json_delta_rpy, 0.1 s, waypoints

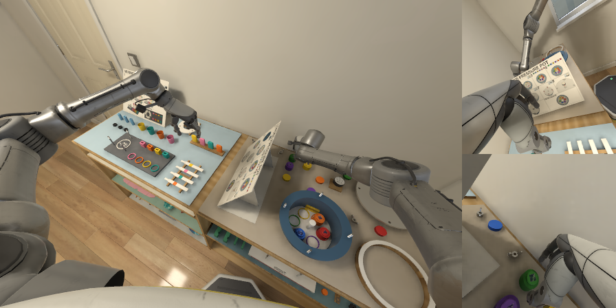R 813 -250 907, -1 1 -100, 100 -8 -1, 42, tips 12 11 134, 16 91 135, 7 47 80, -11 44 71. L 621 257 1154, 0 0 -100, -1 100 0, 42, tips 12 -11 134, 16 -90 135, 6 -47 80, -11 -43 71. Base. Camera 136 13 1629, 65 9 -76, 14 -99 0

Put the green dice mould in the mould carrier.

{"right": {"position": {"x": 1.2, "y": -0.8, "z": -1.7}, "rotation": {"roll": -0.5, "pitch": -0.7, "yaw": -0.1}, "thumb": {"thumb_x": 0.1, "thumb_y": -0.2, "thumb_z": 0.0}, "index": {"index_x": 0.0, "index_y": -0.6, "index_z": 0.0}, "middle": {"middle_x": 0.0, "middle_y": -0.6, "middle_z": -0.5}, "ring": {"ring_x": 0.0, "ring_y": 0.4, "ring_z": -0.6}}, "left": {"position": {"x": -0.9, "y": -0.7, "z": 0.6}, "thumb": {"thumb_x": 0.0, "thumb_y": -0.3, "thumb_z": 0.0}, "index": {"index_x": 0.0, "index_y": -0.1, "index_z": 0.0}, "middle": {"middle_x": 0.0, "middle_y": 0.0, "middle_z": 0.1}, "ring": {"ring_x": 0.0, "ring_y": 0.0, "ring_z": 0.1}}, "base": {"forward": 0.2, "left": 0.2, "turn_left": 0.1}}
